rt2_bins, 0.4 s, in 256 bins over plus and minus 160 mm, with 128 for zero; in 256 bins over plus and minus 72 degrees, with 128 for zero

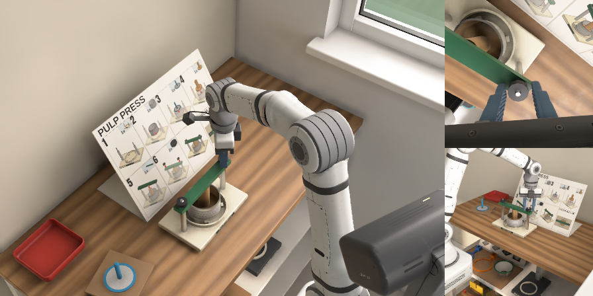R 507 -180 948, -1 0 -100, 65 -76 -1, 35. Base. Camera -70 598 2061, 40 -54 -74, -80 -60 1

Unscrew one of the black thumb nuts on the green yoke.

0 128 128 128 128 128 49 213 128 128 128
